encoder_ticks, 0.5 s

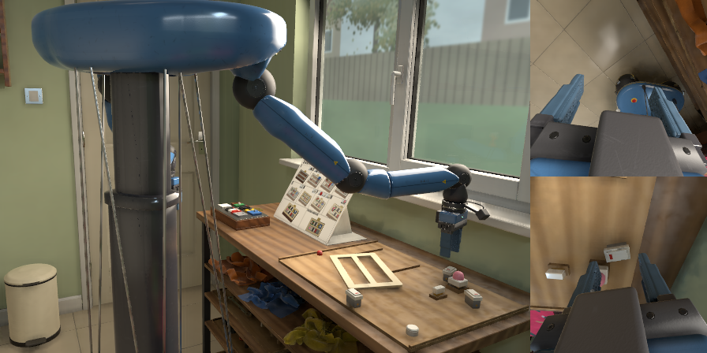R joints 63 43 53 0 -96 -129, 349 -748 102, 0 0 -100, 91 -42 0, 55. L joints 16 20 87 0 -108 -16, 535 350 77, 0 0 -100, 0 -100 0, 94. Torso joints 681. Base. Camera -1011 -649 548, 92 34 -18, 35 -94 2
2767,2542,2650,2048,953,584,55,2235,2280,3043,2048,821,1861,94,681,0,0,2048

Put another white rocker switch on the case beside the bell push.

2774,2547,2588,2047,1011,583,55,2235,2280,3042,2048,822,1861,94,681,0,0,2048
